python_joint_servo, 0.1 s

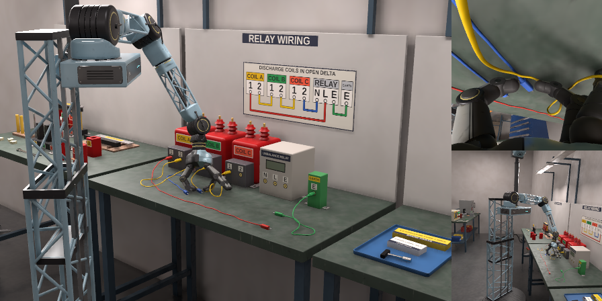R joints -82 90 -28 90 48 32 35, 378 409 5, 1 -35 -94, 99 -11 5, 27, tips 0 -26 157, 30 125 156, 0 25 159, -30 122 159. Torso joints 926. Base. Camera 459 -1898 763, 1 97 -24, 100 -1 0
arm.servo_j([-1.426, 1.567, -0.494, 1.566, 0.835, 0.554, 0.619])
arm.gripper.move(0.027)
arm.move_thumb(0.000, -0.026, 0.157)
arm.move_index(0.030, 0.125, 0.156)
arm.move_middle(0.000, 0.025, 0.159)
arm.move_ring(-0.030, 0.122, 0.159)
torso.move(0.926)
base.move(0.000, 0.000, 0.000)

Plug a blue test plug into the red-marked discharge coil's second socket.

arm.servo_j([-1.428, 1.575, -0.496, 1.554, 0.833, 0.559, 0.625])
arm.gripper.move(0.028)
arm.move_thumb(0.000, -0.027, 0.158)
arm.move_index(0.030, 0.126, 0.156)
arm.move_middle(0.000, 0.024, 0.160)
arm.move_ring(-0.030, 0.126, 0.156)
